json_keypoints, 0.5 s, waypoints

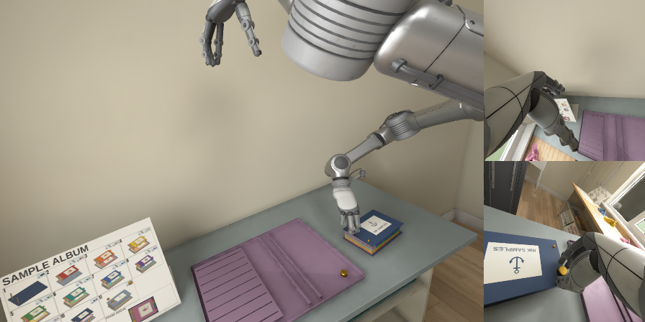R 466 -154 63, -1 3 -100, -36 93 3, 26, tips 15 29 134, 26 72 135, 7 72 135, -11 45 68. L 691 73 706, 0 0 -100, -100 0 0, 104, tips 9 10 133, 25 -112 135, 6 -113 135, -11 -113 131. Base. Camera 379 609 690, 51 -77 -38, -86 -48 -18
{"right": {"points": [466.6, -157.5, 182.5, 474.0, -175.1, 61.8, 457.6, -132.1, 63.4], "thumb": [15.1, 29.5, 134.1], "index": [26.2, 71.7, 135.1], "middle": [6.7, 71.7, 135.0], "ring": [-10.9, 44.6, 67.9]}, "left": {"points": [691.1, 72.8, 826.0, 629.1, 73.1, 706.1, 752.8, 73.2, 705.9], "thumb": [8.8, 9.9, 133.1], "index": [24.9, -112.4, 134.9], "middle": [6.5, -112.6, 135.3], "ring": [-11.3, -113.2, 131.3]}, "base": [0.0, 0.0, 0.000]}

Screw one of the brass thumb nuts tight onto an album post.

{"right": {"points": [469.6, -153.2, 181.8, 487.7, -159.8, 61.2, 444.3, -144.2, 62.6], "thumb": [14.7, 29.4, 134.1], "index": [26.1, 71.0, 135.1], "middle": [6.7, 72.0, 135.0], "ring": [-10.9, 44.0, 70.6]}, "left": {"points": [691.2, 73.5, 825.8, 629.2, 73.6, 705.9, 752.9, 73.6, 705.8]}}
